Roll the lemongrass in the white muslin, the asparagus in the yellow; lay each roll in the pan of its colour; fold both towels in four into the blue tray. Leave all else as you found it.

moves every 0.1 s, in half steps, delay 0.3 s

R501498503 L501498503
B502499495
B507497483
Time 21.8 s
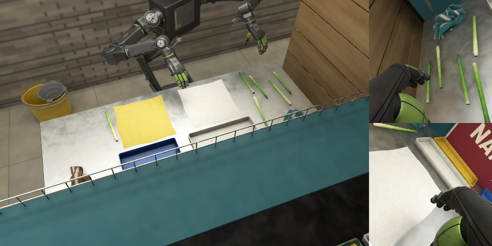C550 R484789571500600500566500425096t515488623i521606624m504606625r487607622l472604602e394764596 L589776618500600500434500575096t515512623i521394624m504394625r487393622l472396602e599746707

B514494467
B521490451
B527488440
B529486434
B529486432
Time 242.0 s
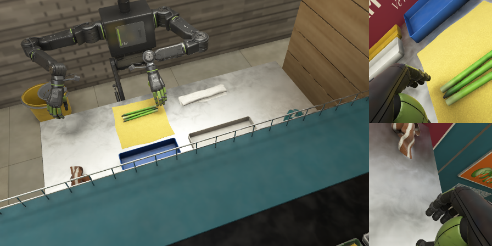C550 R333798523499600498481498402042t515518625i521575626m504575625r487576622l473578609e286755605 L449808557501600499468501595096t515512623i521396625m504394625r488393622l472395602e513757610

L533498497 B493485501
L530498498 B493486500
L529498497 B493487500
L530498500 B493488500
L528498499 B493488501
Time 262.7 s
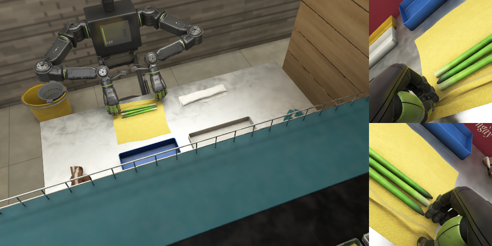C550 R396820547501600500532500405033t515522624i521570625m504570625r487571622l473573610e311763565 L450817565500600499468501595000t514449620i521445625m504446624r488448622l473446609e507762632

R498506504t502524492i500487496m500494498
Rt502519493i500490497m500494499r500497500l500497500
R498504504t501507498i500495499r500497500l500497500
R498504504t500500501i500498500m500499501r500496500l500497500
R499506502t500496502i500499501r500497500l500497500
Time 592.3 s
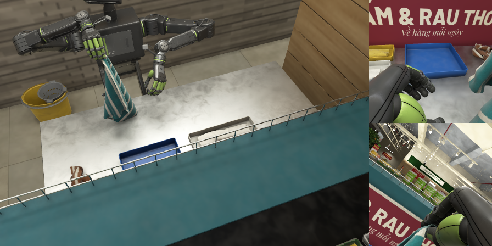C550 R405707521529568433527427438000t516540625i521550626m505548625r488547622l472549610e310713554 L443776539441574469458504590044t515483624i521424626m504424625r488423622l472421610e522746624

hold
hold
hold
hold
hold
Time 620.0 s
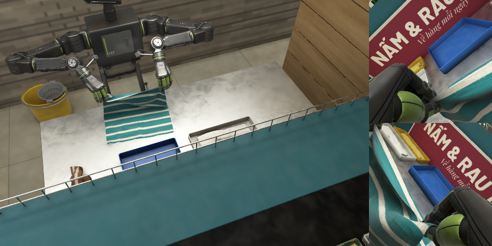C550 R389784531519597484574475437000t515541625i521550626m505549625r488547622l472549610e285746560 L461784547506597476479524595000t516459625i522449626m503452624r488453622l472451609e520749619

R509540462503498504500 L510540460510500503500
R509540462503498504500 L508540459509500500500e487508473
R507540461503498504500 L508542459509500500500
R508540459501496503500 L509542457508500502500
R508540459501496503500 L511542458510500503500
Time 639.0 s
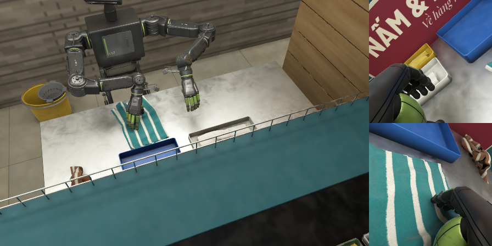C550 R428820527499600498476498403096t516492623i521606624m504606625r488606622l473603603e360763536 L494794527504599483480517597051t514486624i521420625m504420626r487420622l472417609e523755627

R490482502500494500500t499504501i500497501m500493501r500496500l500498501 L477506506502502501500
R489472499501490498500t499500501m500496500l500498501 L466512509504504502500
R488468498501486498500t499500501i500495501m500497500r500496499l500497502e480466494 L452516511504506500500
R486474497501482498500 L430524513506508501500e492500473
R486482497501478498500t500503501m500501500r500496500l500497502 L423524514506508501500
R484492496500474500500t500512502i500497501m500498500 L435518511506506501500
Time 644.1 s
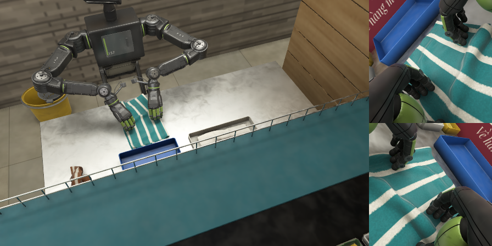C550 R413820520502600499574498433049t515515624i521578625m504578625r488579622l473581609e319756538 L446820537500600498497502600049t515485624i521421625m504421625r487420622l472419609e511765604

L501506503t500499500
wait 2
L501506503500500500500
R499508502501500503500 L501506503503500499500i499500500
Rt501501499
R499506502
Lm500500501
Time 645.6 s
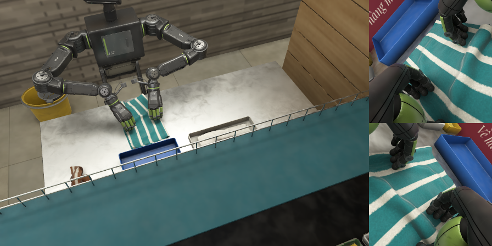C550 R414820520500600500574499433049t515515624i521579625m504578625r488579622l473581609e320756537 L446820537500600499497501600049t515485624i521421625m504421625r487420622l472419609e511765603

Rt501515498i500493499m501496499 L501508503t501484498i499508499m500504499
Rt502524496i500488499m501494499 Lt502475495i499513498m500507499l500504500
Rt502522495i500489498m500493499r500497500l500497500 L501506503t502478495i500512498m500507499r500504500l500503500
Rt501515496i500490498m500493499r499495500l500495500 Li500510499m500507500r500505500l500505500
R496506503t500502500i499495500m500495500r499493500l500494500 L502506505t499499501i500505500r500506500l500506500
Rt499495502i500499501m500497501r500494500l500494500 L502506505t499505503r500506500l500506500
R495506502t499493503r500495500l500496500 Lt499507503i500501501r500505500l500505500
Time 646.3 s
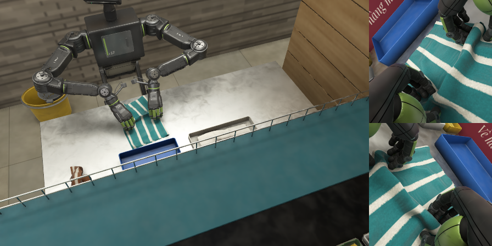C550 R414820520501600500574499433020t516536621i521569624m504572624r488573622l473575609e320756537 L446821537500600499497501600019t517463620i521431624m504428624r487427622l472425609e511765603

Rt499493503i500501501l500497500 L503508504t499506502m500501501r500504500l500504500
Rt500495502r500498500l500497500 Lt499505502r500503500l500503500
R496510500t500495502i500502501l500499500 Lt500504501r500501500l500501500
Rt500492502i500504501m499501501r500503500l500503500 Lt500506501i500498500m499498500r500497500l500497500
R495510502t499489502i500506501m499503501r500507500l500507500 Lt500509501i500495500m499496500r500493500l500492500
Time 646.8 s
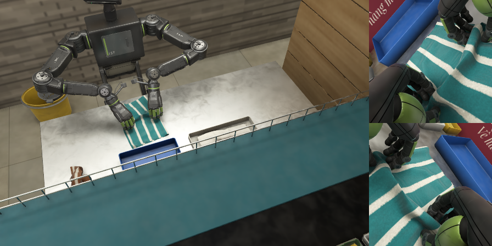C550 R414820520501600499574499433018t516534622i521565624m505568624r487564622l473566609e320757537 L446820537500600498497502600018t515466623i521434625m505433625r487436622l472434609e511765603

Ri500506501r500508500l500508500 Lt500509501i500495501r500492500l500492500
R496510503t499489501i500506500m500503500 Lt500510501i500495501m500496501
R497508501t499489501i500505500m500502501 L502508505t500509501i500496501
Rt500490501 Lt500508501i500495501
Rt500491501 L503508504t500506501
Rt500503500i500499500m500500501r500495500l500495500 Lt500497500i500501500m500501500r500506500l500506500
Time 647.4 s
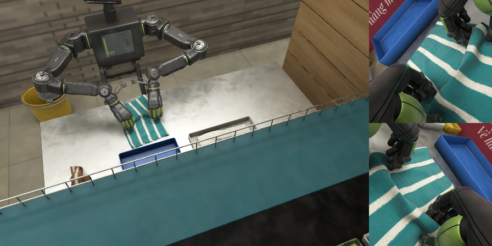C550 R414820520501600499574499433028t515528624i521569625m504571625r487572622l473574609e320756537 L446820537500600499497501600029t515474624i521431625m504429625r487429622l472427609e511765603

Rt501517497i500492499m500497499 Lt501485497i500507498m500503499
Rt503528492i500486497m500494498 L503506504t502475493i499513497m500506498
R496508503t503528491i499486497m500493498r500498500l500498500 Lt502475492i499514496m500507498
Rt502518493i499488497m500493499r500497500l500497500 L503506504t502481493i499513497m500507499r500502500l500502500
Rt500507498i499492498r500496500l500496500 Lt501491497r500504500l500503500
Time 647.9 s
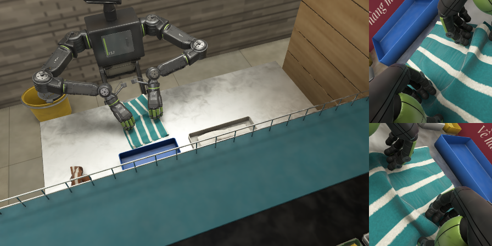C550 R414820520501600500574499433029t515527624i521570625m504570625r487568622l473570609e320756537 L446820537500600499497501600029t515474624i521431625m504429625r487432622l472431609e511765603

R495508502t499500501i500494499m500497500r500495500l500495500 L502506505t500497500i500507499l500504500
Rt499496502i500496499m500498500r500496500l500496500 Lt500501501i500505499m500502500r500504500l500504500
Rt498494503i500498500m500499501r500497500l500497500 Lt499504503i500504500r500504500l500503500
Rt498493503i500499501m500500501 L503510504t499506503i500502500m500500501l500503500
Rt499494502i500500501 Lt499506502l500501500
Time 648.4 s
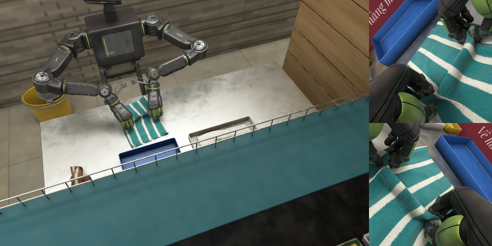C550 R414821520501600499574499433002t517547619i521563624m504563624r487563622l473565609e320757537 L446821537500600499497501600002t517455619i521439624m504437624r487437622l472435609e511766603

R495510502t499493502i500501501m500501501r500502500l500502500 L502508505t499507502i500499500r500499499l500498500
Rt499496502i500502501m500502501r500499500l500499500 Lt499505502i500498501m500498501r500501499l501500500
Rt500503500i500498500m500500501 Lt500497500i500501500m500500501
R496510500t501510497i500495499m500498500 Lt501489497i500505499m500502500
R496510500t501511496i500494498m500497499r500499500l500499500 Lt502487496i500507498m500503499l500501500
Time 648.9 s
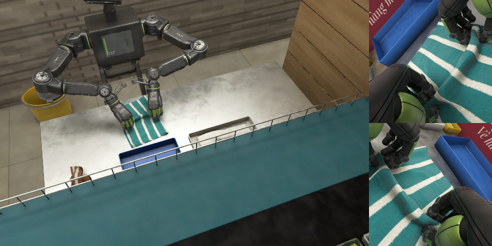C550 R414820520501600499574498433009t516538622i521561625m504562624r487561622l473563609e320757537 L446821537500600498497502600009t515462622i521439624m504438624r487440622l472438609e511766603

R495508502t502516493i499490496m500495498r500498500l500498500 Lt502482492i499511496m500505498r501502500l500501500
Rt502516493i499490497m500495499 Lt502483492i499511496m500505498l500501500
R495508502t502519491i499488496m500494498 Lt502481491i499513496m500506498l500501500
hold
Rt502520490i499486495m500494498r500499500l500499500 Lt502480490i499514495m500506498r500502500l500501500
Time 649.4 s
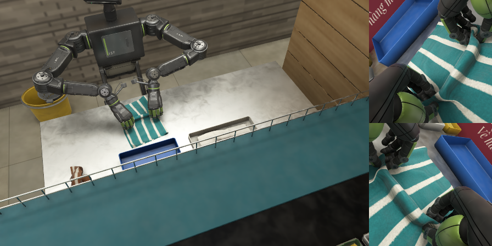C550 R414821520501600499574499433002t516543621i521560624m504561624r487559622l473561609e320757537 L446821537500600498497502600002t516456621i521440624m504439624r487441621l473439609e511766603

Li499515495m501507498l500502500
Rm500493498 Lr500502500
Rt503521490r500499500 Lt503479490
L503510506i500515494m500507497r500502500l500501500
Ri500485495r500499500l500499500 Li500516494
Lm500508497r500503499l500501500
Rm501492497r500498500 Lt502478489
R495510502t502522489
R495508502 L502506505
R495500502 L502500505r500501500
R495490502i499484494 L503490504
R496480500l500499500 L504480502
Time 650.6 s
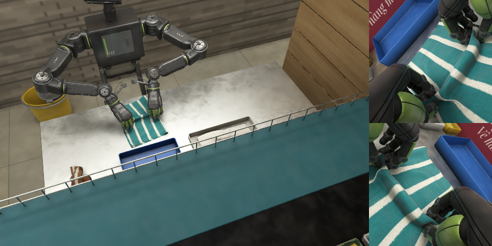C550 R414820520501600499574498433001t517544622i521560625m504560624r487556622l473558609e320757537 L446820537500600498497502600000t517456622i522441625m504440625r487444622l472443609e511766603

R497470501 L501470503
R498464504 L499464502
R499456502498500499500 L500456500
R497448501496502498500 L498450499497500501500
R496440503494502495500 L498440499493500501500
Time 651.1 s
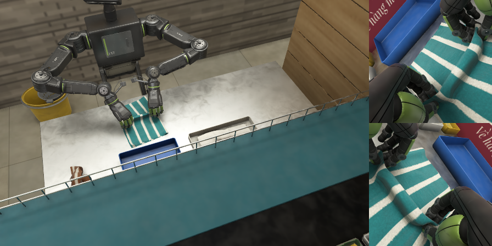C550 R413817520500600500574500433001t517544622i521560625m504560624r487556622l473557609e319754538 L447817537500600500497500600000t517456622i522441625m504441625r487445622l472443609e511763603

R496434503493502492500 L499432497489502499500
R496428503491504491500 L499426497485504499500
R496426503489504490500 L499426497485504499500
R496426498488504489500 L501428494485502499500
R497428492489506487500 L502430488484502501500
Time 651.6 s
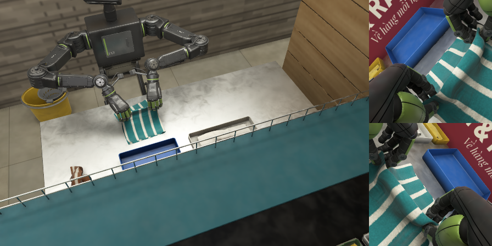C550 R413801520505600495573493432001t516544622i521560625m504560624r487556622l473557609e315747539 L446801536500600493498507600000t517456622i522440625m504441625r487445622l472443609e513755604

R499432484487506486500e486480509 L504432479481502501500
R502434474483506485500e486480509 L507438470478502500500
R504442466480508483500 L510444460475502500500
R504452462480508483500 L510452455475502500500l500501500
R507456461481508484500 L509456453475502500500
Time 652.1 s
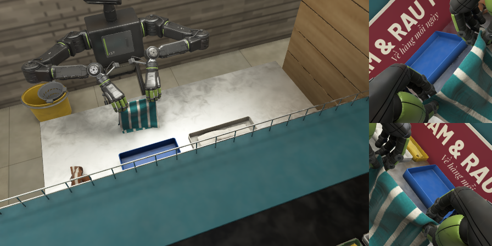C550 R413784518515598485568479430001t516544622i521560625m504560625r487556622l473557609e311743541 L447784532500598480500520598000t517455622i522440625m504441625r487445622l472443609e513750606

R505462464485508485500 L507460456478502500500i498517494
R504468471486506488500 L508466463479500501500r500501500
R503474477489504490500 L508474472484500501500t502478489m500508497
R502482488492504494500 L504484484490500502500
L501490494496500500500i499517493
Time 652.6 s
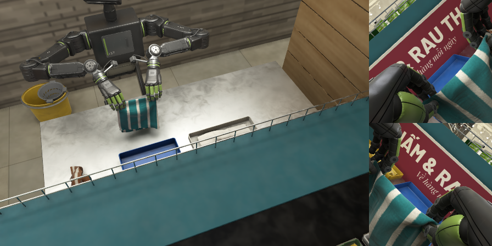C550 R415770506528590466557456431001t516544622i521560625m504560625r487556622l473557609e310742542 L450770518500590457502543590000t517455622i522440625m504440625r487445622l472444609e513749605

Lm501508497
Lt502477488
hold
Lr500501500l500501500
Lm500509496
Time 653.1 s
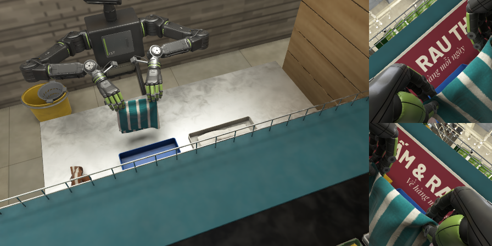C550 R415767503530587461554451432001t516545622i521560625m504560625r487556622l473557609e310743542 L450767515499587452502548587000t517455622i522441626m504441625r487446622l472444609e513750605

hold
hold
hold
hold
hold
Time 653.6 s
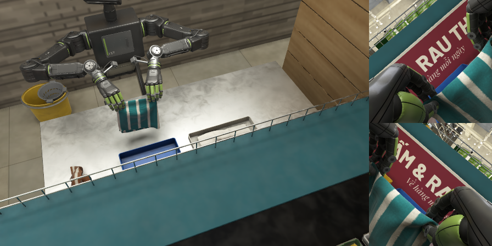C550 R415767503530587461554451432001t516545622i521560625m504560625r487556622l473557609e310743542 L450767515499587452502548587000t517456622i522441626m504441625r487447622l472445609e513750605

hold
hold
hold
hold
hold
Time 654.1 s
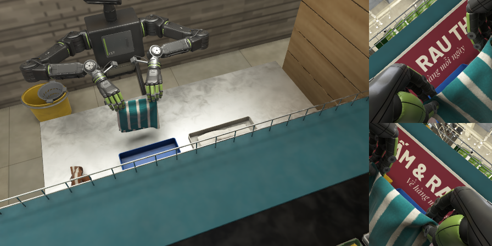C550 R415767503530587461554451432001t516545622i521560625m504560625r487556622l473557609e310743542 L450767515499587452502548587000t517456622i522441626m503441625r487447622l472445609e513750605

hold
hold
hold
hold
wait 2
R504498488498500499500 L504498488497500501500
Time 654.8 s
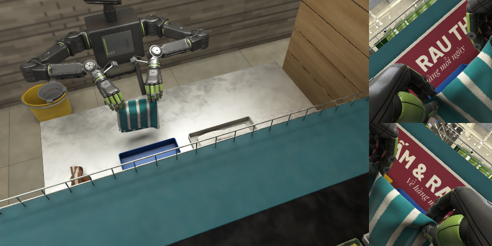C550 R415767503530587461554451432001t516545622i521560625m504560625r487556622l473557609e310743542 L450767515499587452502548587000t517456622i522441626m503441625r487447622l472445609e513750605

R509498473496500498500 L509498473496500500500
R515498458496502495500 L514498460494498499500
R517496450496502495500 L517496450493498501500
R520496440494502495500 L517496441491498500500
R523496435492502494500 L520496436491496500500
R521496434492502494500 L521496434488496501500
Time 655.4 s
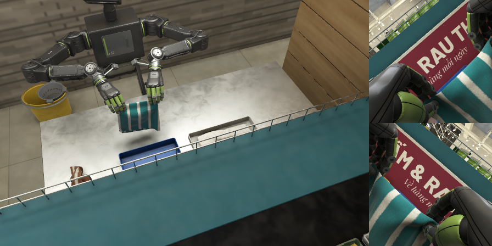C550 R417767496532586459553448433001t516545622i521560625m504560625r487556622l473557609e313744541 L453767508500586449501551586000t517456622i522441626m503441625r487447622l472445609e511751603

R521496434492502494500 L524496433488498501500
R524496433492504494500 L521496434489498499500
R524496433492504494500 L521496434489496499500
R521494434490502493500 L521496434488496501500
R521496434490502493500e547508488 L524494433488496501500
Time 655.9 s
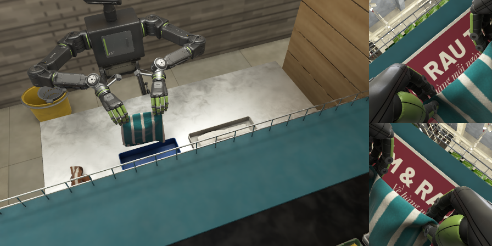C550 R423766479535582454550442435000t516545622i521560625m504560625r487556622l473557609e319747538 L458766491501582442499558582000t517455622i522441626m503441625r487447622l472445609e507753597

R522496432492504494500 L521494434489498499500
R524494433492504494500 L521496434489498499500
R523496435491502495500 L523498435489496499500
R524496433491502495500 L524496433489496499500
R522498432492504494500 L522494432491496500500
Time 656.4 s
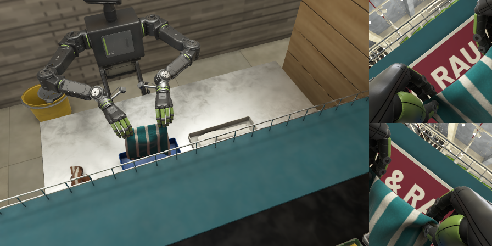C550 R429765460538576448544435438000t516545622i521560625m504560625r487556622l473557609e331749535 L464765472503576435497565576000t517455622i522441626m503441625r487447622l472445609e499755589

R522502437492504494500 L520498436491496500500
R518514444494502495500 L515512445491496500500i498518493
R514528456495502497500 L514528456
R509540473 L509540473496498500500
R506544489 L504540488
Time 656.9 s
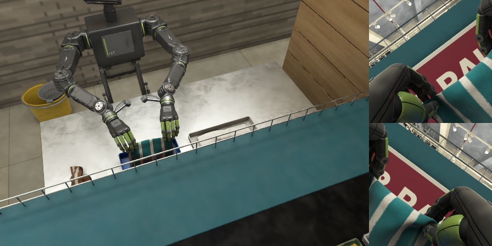C550 R435766441540571442540429442000t516545622i521560625m504560625r487556622l473557609e349751534 L470765453505571430495570571000t517455622i522441626m503441625r487447622l472445609e484755579

R501542498 L501544498500498500500
R499540502 L498542504
R499532502e516518504 L496544507504498500500e457516491
R498522504 L501526507502498501500
R502512505502500501500e510510503 L501500507498498499500e471504494
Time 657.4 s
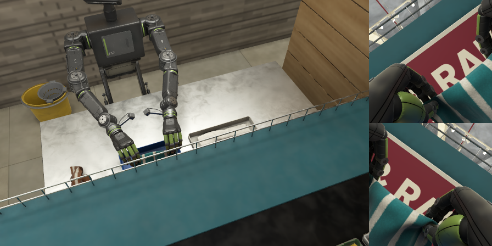C550 R438776433540569440539428443000t516545622i521560625m504560625r487556622l473557609e363757536 L472776445506569428494572569000t516455622i521441626m503441625r487447622l472445609e468758572

Re514500503 Le483502498
R499492506500500500500 Le492498498
hold
R498498508
hold
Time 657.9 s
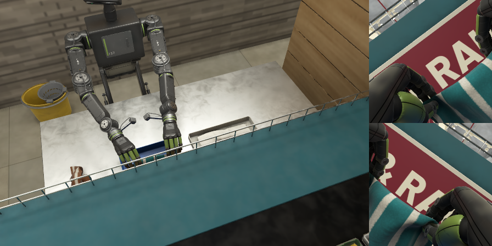C550 R438782432540569440539428442000t516545622i521560625m504560625r487556622l473557609e367759538 L473782444507569428493572569000t516455622i521441626m503441625r487447622l472445609e461760571

hold
hold
hold
hold
hold
hold
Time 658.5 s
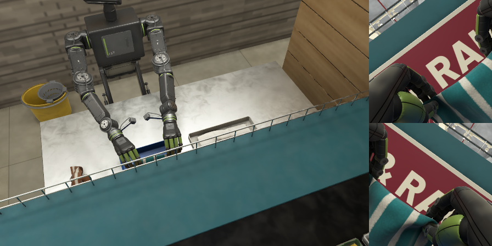C550 R438782432540570440539428442000t516545622i521560625m504560625r487556622l473557609e367759538 L473782444507569428493572569000t516455622i521441626m503441625r487447622l472445609e461760571

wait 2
R501510516502500501500 L488524514505504503500e520512506
R498514521e492512498 L488526519e544526511
R493510521e464542495 L493510521500500500500e550542517
R487504525 L499494524e541556521
R483510527500502500500 L504498527498498499500e524560519
R484512526502502501500 L504504522502500501500e504546513
R493508521 L497502514
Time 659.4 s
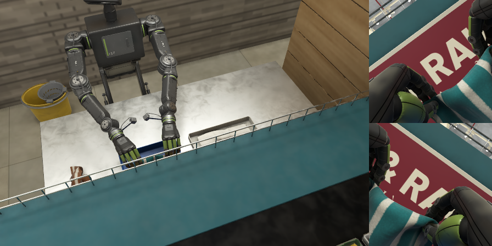C550 R438785435540571442539429441000t516545622i521560625m504560625r487556622l473557609e363763537 L470786446505571430494570571000t516455622i521441626m503441625r487447622l472445609e468765573

hold
L499498506
hold
hold
hold
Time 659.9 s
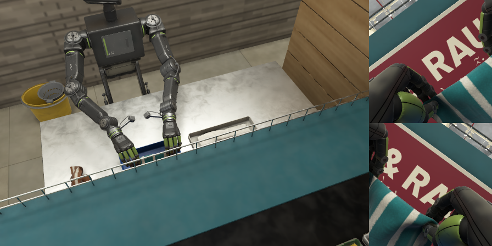C550 R436788439539571442539430440000t516545622i521560625m504560625r487556622l473557609e354772537 L471787449506571430493570571000t516455622i521441626m503441625r487447622l472445609e472775577

hold
hold
R499496506 L497496505
hold
R499498506
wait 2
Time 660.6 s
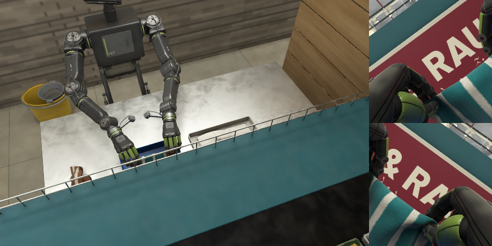C550 R436787439539571442539430440000t516545622i521560625m504560625r487556622l473557609e354771536 L471787450505571430493570571000t516455622i521441626m503441625r487447622l472445609e472776577

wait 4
R497500510504498502500 L495500513504500500500
R494506520506498505500 L492506523510500498500
R491514531511498508500 L489514535514502498500e531506514
R489522539517496511500 L485524542518502500500e539500516
R488528541517496511500 L487532543520504501500e536498517
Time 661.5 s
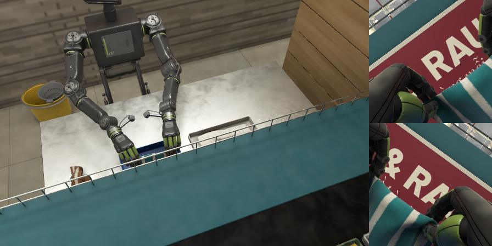C550 R435788440538573443541432439000t516545622i521560625m504560625r487556622l473557609e353771536 L471787451505573432493568573000t516455622i521441626m503441625r487447622l472445609e473776577

R490532537513496509500 L487536538517506502500e529498513
R491530527510498507500 L490530528513504500500e520498510
R493518519506498505500 L493520521509504500500e513496505
R496506512 L496508512e506496501
Le499496497
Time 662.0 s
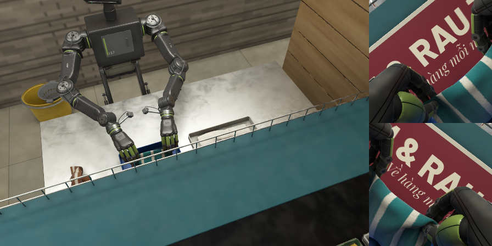C550 R433796449533582454548443433001t516545622i521560625m504560625r487556622l473557609e345770535 L467796461504582443496557582000t516455622i521441626m503441625r487447622l472445609e482778582

hold
hold
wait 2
L501498503
hold
hold
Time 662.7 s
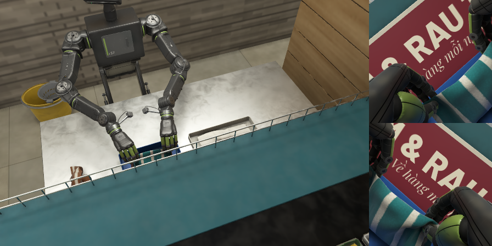C550 R432798450532584456549445432001t516545622i521560625m504560625r487556622l473557609e344770535 L467798462503584446497554584000t516455622i521441626m503441625r487447622l472445609e485778583

hold
R497504510505500503500 L498504508504500500500
R495514518510498507500 L494512515511500501500
R493524526514496512500 L492522525517502502500
R491532531518496514500 L489532530521504502500
R490532533519496515500 L489534530525506500500
R491532531521496516500 L491532527527506500500
